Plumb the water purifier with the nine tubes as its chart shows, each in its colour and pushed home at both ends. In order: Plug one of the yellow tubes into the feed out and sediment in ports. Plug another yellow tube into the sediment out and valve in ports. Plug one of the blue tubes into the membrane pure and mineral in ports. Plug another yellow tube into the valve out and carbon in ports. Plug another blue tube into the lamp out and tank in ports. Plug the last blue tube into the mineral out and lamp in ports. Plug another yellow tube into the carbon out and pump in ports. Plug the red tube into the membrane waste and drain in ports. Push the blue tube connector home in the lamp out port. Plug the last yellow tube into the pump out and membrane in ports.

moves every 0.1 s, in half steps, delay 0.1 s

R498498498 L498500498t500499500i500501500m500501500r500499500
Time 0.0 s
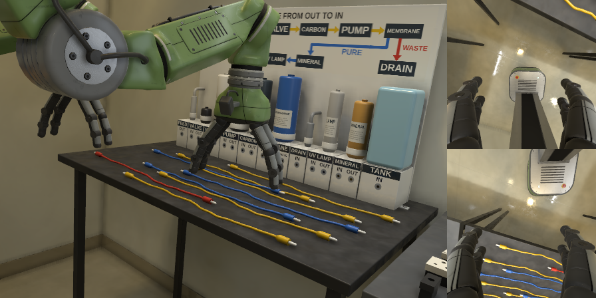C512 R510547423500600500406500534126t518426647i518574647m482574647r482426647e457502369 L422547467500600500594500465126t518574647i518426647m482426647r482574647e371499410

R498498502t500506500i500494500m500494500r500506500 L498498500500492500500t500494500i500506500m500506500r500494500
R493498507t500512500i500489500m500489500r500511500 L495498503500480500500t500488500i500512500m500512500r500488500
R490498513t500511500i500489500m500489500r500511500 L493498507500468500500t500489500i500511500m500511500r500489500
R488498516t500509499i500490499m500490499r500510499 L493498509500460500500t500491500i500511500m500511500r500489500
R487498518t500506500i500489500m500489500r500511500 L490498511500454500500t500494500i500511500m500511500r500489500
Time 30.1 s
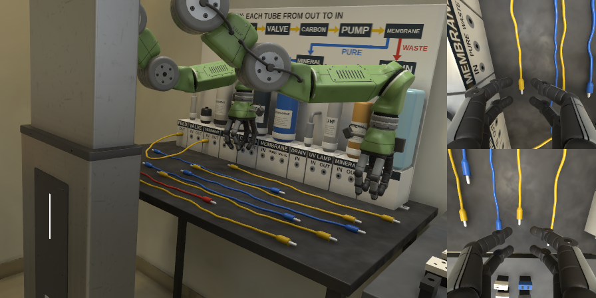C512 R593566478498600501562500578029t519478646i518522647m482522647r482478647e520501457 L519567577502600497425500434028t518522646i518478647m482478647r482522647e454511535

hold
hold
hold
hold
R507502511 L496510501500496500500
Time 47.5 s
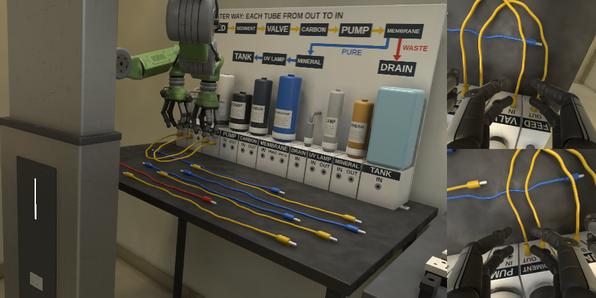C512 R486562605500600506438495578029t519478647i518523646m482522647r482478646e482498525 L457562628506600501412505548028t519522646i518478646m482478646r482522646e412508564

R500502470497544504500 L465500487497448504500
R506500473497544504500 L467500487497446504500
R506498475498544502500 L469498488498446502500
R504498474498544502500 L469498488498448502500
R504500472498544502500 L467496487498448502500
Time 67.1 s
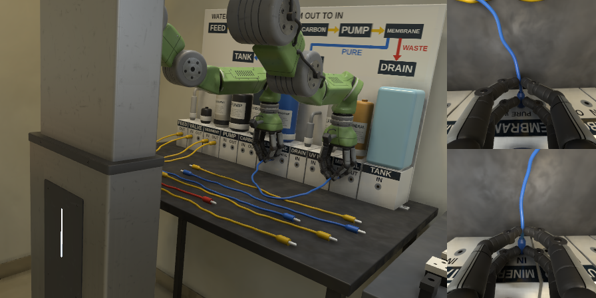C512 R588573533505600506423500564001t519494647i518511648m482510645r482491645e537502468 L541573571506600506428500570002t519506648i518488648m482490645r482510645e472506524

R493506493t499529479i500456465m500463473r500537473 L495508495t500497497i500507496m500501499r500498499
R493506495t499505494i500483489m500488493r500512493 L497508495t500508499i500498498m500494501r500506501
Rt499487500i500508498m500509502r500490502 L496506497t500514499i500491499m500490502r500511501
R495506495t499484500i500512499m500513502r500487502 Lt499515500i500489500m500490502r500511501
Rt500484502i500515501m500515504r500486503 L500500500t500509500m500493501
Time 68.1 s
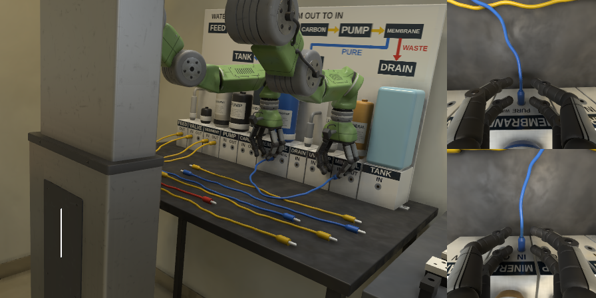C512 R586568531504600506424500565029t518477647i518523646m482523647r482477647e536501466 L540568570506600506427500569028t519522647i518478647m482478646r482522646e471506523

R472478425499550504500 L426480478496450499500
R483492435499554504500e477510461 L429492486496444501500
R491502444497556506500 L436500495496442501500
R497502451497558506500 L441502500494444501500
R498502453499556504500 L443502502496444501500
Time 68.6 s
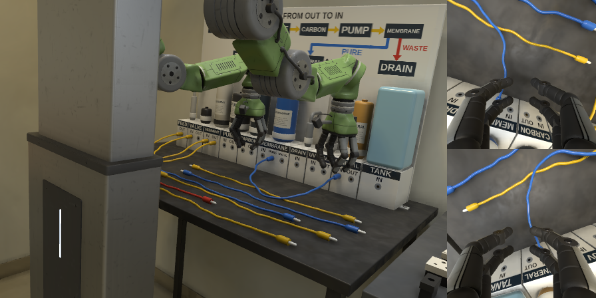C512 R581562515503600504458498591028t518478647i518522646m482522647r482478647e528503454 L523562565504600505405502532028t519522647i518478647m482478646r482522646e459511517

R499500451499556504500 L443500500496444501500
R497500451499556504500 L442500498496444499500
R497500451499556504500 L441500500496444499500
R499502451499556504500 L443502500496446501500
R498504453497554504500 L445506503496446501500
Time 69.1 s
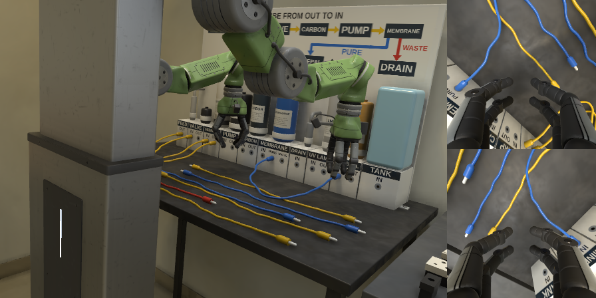C512 R581563502501600503509497600028t518478647i518522646m482522647r482478647e524502447 L508563565503600502402503480028t519522647i518478647m482478646r482522646e450513512

R498512453497554504500 L443512500496444499500
R498518453499554504500 L443518500496446499500
R498528457500548502500 L450530499496452501500
R495536463500540502500 L458536498498462502500
R494534471500528502500 L468534496498472500500
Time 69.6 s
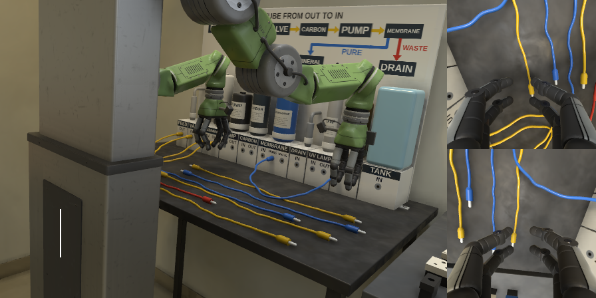C512 R581566490499600502555499584028t518478647i518522646m482522647r482478647e520502442 L494567566503600499423501437028t519522647i518478647m482478646r482522646e443516508

R496524481500518500500 L478526497500480500500
R497514490500510500500 L488514498500490500500
hold
hold
hold
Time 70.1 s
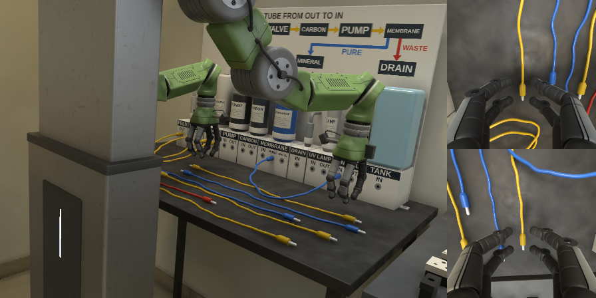C512 R580572486498600503567500574028t518478647i518522646m482522647r482478647e518503440 L489573566503600498434501425028t519522647i518478647m482478646r482522646e441517505

R500514498 L496514497500498500500
R500530498498498500500 L496530497500496500500
R502540498 L496540497500496500500
R502538498500498500500 L498538498500496500500
R500532498 L498530498500496500500
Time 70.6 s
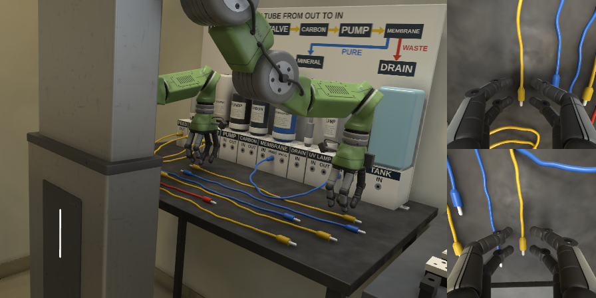C512 R581579486497600501567501575028t518478647i518522646m482522647r482478647e519505441 L488579565502600498435500424028t519522647i518478647m482478646r482522646e441518505

R500520498500498498500 L498520498
R500510498 L498510498
hold
hold
hold
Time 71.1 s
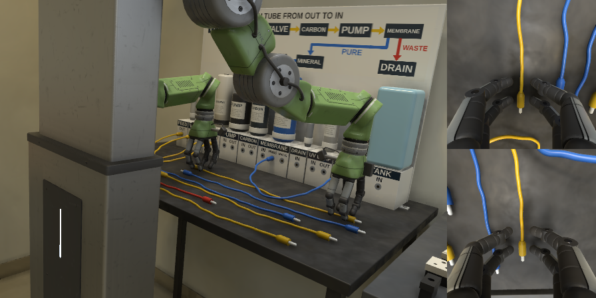C512 R581583486498600501566500575028t518478647i518522646m482522647r482478647e520506441 L488583565502600498437500423028t519522647i518478647m482478646r482522646e440519505

R498506502t500503500i500497500m500497500r500503500 L500506500t500497500i500503500m500502500r500498500
R498514502502500500500t500505500i500495500m500495500r500506500 L500512500502498500500t500494500i500505500m500505500r500496500
R500514502t500505500m500495500 L500512498i500505500r500496500
R500508500t500505500i500495500m500495500r500506500 L498508498t500494500i500505500m500505500r500496500
Rt500505500i500495500m500495500r500505500 Lt500495500i500505500m500505500r500496500
Rt500505500i500495500m500495500r500505500 Lt500495500i500505500r500496500
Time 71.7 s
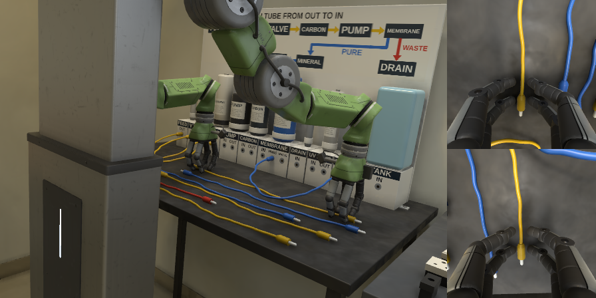C512 R581585486498600502566500575017t518484647i518517647m482517647r482483647e520507442 L488585565502600499437501422017t519516647i518483647m482483646r482518646e440519504

Rt500505500i500495500m500495500r500505500 Lt500495500i500505500m500504500r500496500
Rt500505500i500495500m500499500r500501500 L500504500t500495500i500505500m500504500r500496500
Rt500505500i500495500r500500499 Lt500495500i500505500m500504500r500496500
Rt500505500i500495500r500500499 Lt500494500i500505500m500499500r500501500
Rt500506500i500494500 Lt500494499i500506499
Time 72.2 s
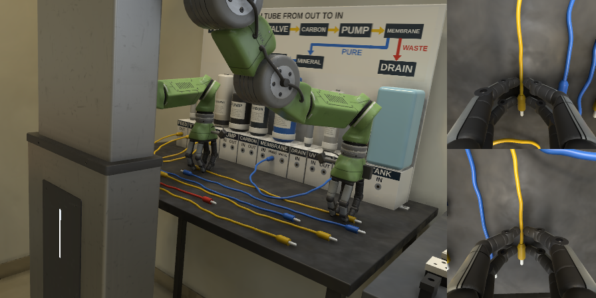C512 R581585486498600502566499575003t518491647i518510647m482514647r482485647e520507442 L488585565502600499437501422004t519509647i518489647m482487647r482515646e441519505

Rt500507499i500493499r500499500 Lt500493499i500507499
Rt500503499i500495499 Lt500493497i500509496m500506498r500494498
Rt500513494i500483492m500485494r500513495 Lt500484491i500522488m500520491r500481492
Rt500521488i500470483m500473487r500526488 Lt500475485i500534479m500531483r500470484
Rt500528482i500462474m500465479r500534480 Lt500472483i500538475m500534480r500467481
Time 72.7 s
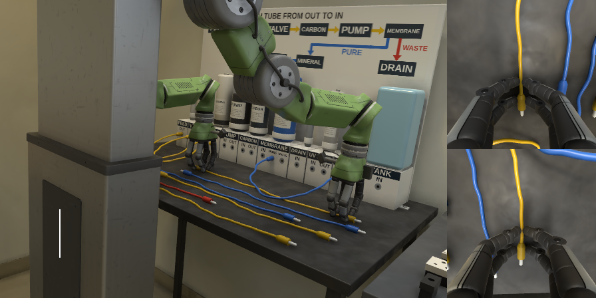C512 R581585486498600503566499575001t518493648i518510648m482512646r482485646e520507442 L488585565503600499437501422002t518508648i518490648m482487646r482513646e441519505

Rt500528483i500462475r500533481 Li500537476
R496502497m500467480 L498500500500502500500t500473484
R494478503498496500500 L498474500500506500500m500532481
R489448509498492500500 L500442502500510500500
R486416514500488500500 L501406504500514500500
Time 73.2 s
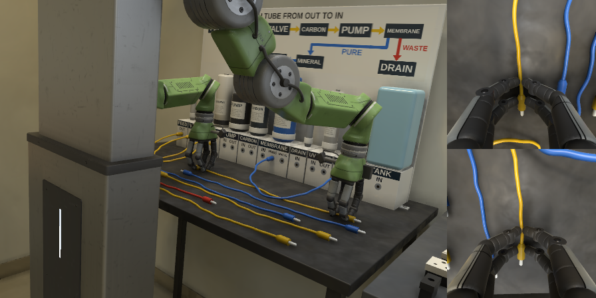C512 R581584486498600502565500576001t518493648i518510648m482511646r482487645e520507441 L488583565502600499436500423001t518507647i518490647m482489645r482512645e440519504

R480398515500486502500e494478499 L499388506498520502500e507488509
R474394525500480502500 L499386508498532502500
R467400536500472502500 L504396515498542502500
R457418551500460502500 L505422519496550501500
R447438561499452504500 L505450521496556501500
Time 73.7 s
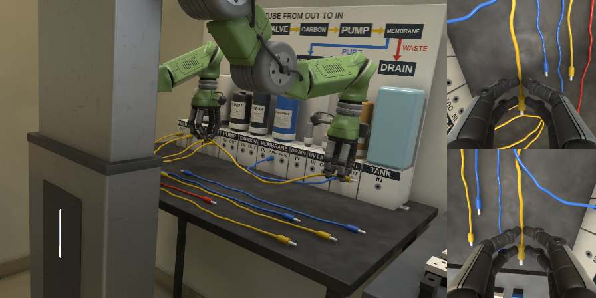C512 R575559493498600502552500586001t518493648i518510648m482511646r482487645e518500441 L489557567502600498419500441001t518507647i518490647m482489645r482512645e444514509

R442458567499448504500 L503468521496558501500
R442472567499446504500 L504478519498558500500
R441480565499446504500 L504484517498556500500
R441486565499448504500 L502490516498556500500
R441492565501448504500 L504494519498556500500
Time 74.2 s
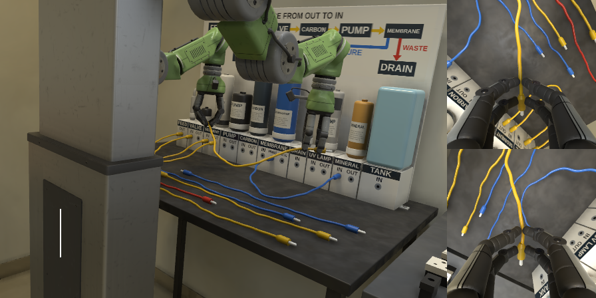C512 R562549508496600499512501599001t519493648i518510648m482511646r482487645e520496447 L490548572500600495401499483001t518507647i518490647m482489645r482512645e448507515

R440496567501448504500 L504494519498558500500
R443496565501448504500 L504494519498558500500
R443494565502448502500 L504496519498556500500
R441496565502448502500e499504552 L504496519500556500500e510472515
R443496565502450502500 L504496519500556500500e510470514
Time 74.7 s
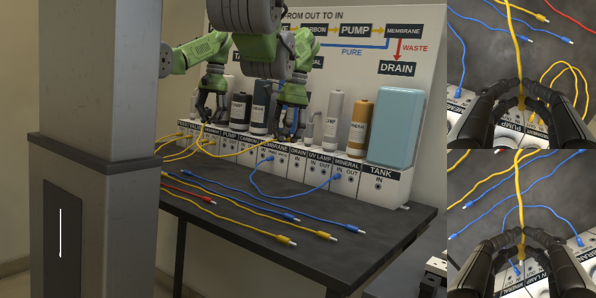C512 R545547527494600496460501592001t519493648i518510648m482511646r482487645e521494458 L491547578496600494408499539001t518507647i518490647m482489645r482512645e451502520

R450496556500456502500 L504496515498548500500
R458496543500464502500 L503496510498540500500
R470496530502474502500 L501496506500530500500
R479496519502482502500 L501496504502520500500
R491498509 L500496500500510500500
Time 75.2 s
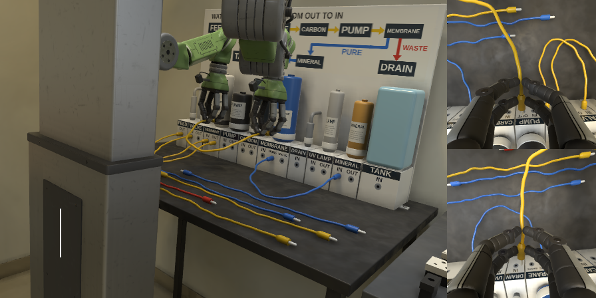C512 R533546541495600493429501571001t519493648i518510648m482511646r482487645e520494470 L492546582494600494432500573001t518507647i518490647m482489645r482512645e453497523

R496498501502498500500
hold
hold
hold
hold
R503500496 L501500496
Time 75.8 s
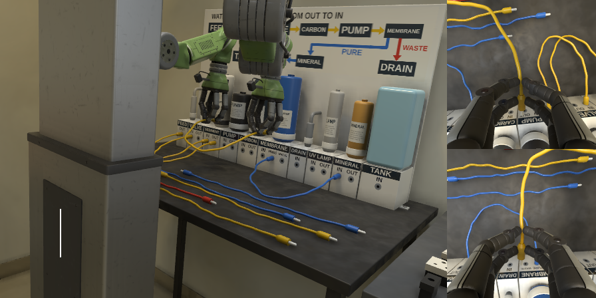C512 R532546543494600494427500568001t519493648i518510648m482511646r482487645e520493471 L492546583493600495435500576001t518507647i518490647m482489645r482512645e453496523

hold
hold
R501498496
hold
hold
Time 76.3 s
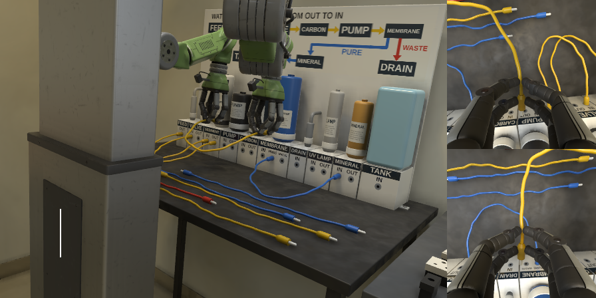C512 R532546542494600494427500568001t519493648i518510648m482511646r482487645e520494471 L492546583493600495435500576001t518507647i518490647m482489645r482512645e453497523

hold
B502507503
B506520507
B511534511
B514544515
B515550517
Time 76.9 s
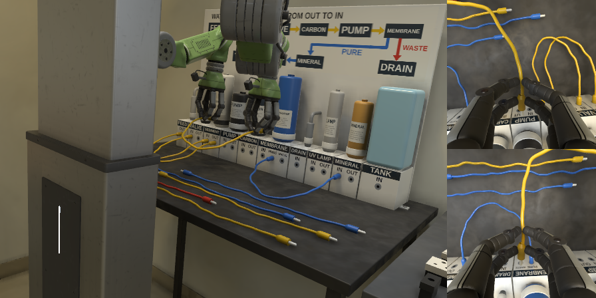C512 R528546548494600495426499567001t519493648i518510648m482511646r482487645e515493479 L487546588493600495434499575001t518507647i518490647m482489645r482512645e448497530

L493502507 B515550518
B514545516
B511535513
B507522508
hold
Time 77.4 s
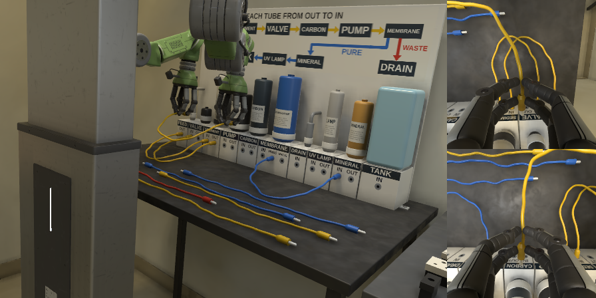C512 R505547577495600493422501562001t519493648i518510648m482511646r482487645e500494503 L463547614494600493429501571001t518507647i518490647m482489645r482512645e429497549

hold
hold
hold
hold
hold
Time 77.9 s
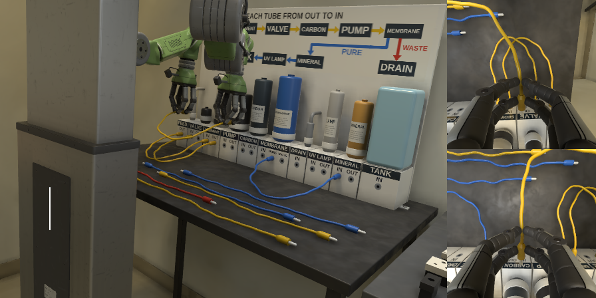C512 R506546576495600494422500562001t519493648i518510648m482511646r482487645e499494504 L463546613494600494429499570001t518507647i518490647m482489645r482512645e428497551

hold
hold
hold
hold
hold
